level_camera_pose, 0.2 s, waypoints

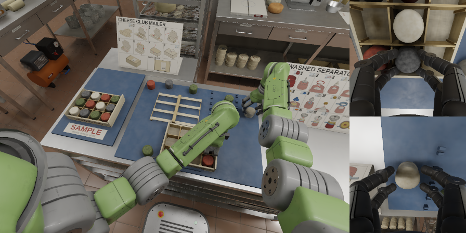R 403 688 501, 0 100 0, -99 0 12, 45, tips 19 -31 146, 18 31 147, -18 31 147, -18 -31 147. L 159 680 293, 0 100 0, 21 0 98, 31, tips 19 24 146, 18 -23 146, -18 -23 146, -18 23 146. Base. Head 12 56. Camera 745, 0 83 56, 100 0 0
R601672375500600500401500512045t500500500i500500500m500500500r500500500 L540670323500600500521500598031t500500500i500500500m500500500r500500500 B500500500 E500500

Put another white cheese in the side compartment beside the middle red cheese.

R601672375500600500401500512028t500507500i500492500m500492500r500508500 Lt500501500 E501500
